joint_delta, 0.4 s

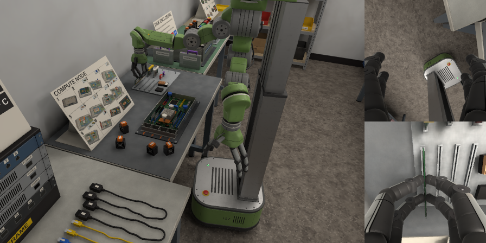R joints 1 28 23 45 141 118 -27, 622 -201 60, 0 0 -100, -97 23 0, 0, tips 19 -8 146, 18 7 146, -18 7 146, -18 -8 146. L joints 86 -15 76 55 68 -157 127, 115 607 179, 0 0 -100, 81 -58 0, 126, tips 18 74 147, 18 -74 147, -18 -74 147, -18 74 147. Torso joints 757. Base. Camera 197 1362 863, 8 -81 -58, -99 -13 4

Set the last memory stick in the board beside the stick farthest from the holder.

R500495517504486524486500t500508497i500488495m500488495r500512495 B500500500
